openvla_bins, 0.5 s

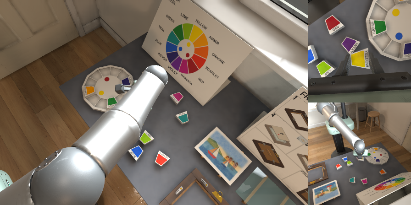R -82 22 757, -37 42 83, -20 -91 37, 43. Camera 771, 3 -42 -91

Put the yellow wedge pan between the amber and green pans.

105 119 130 133 96 62 76
